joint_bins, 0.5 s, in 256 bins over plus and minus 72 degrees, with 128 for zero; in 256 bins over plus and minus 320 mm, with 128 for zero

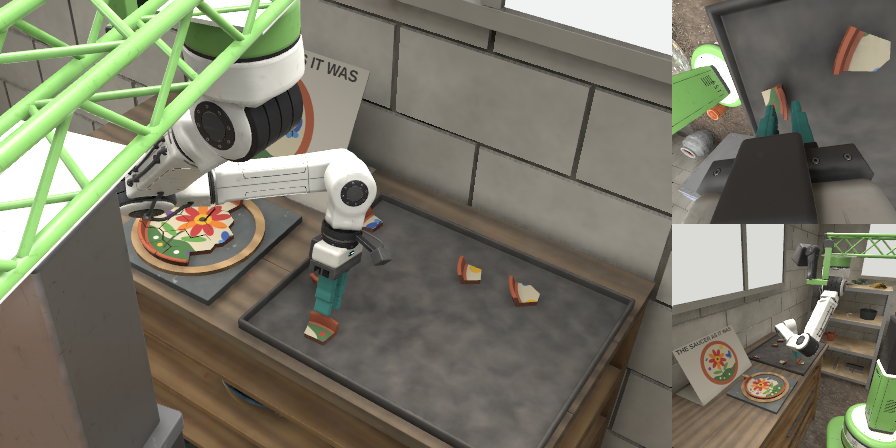R joints -74 49 122 121 -53 -102 -140, 505 -42 906, -30 6 -95, 94 -17 -30, 22. Torso joints 594. Base. Camera -504 -438 1970, 72 27 -63, 36 -93 1

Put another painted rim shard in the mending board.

127 128 131 126 130 131 129 61 128 128 128 128
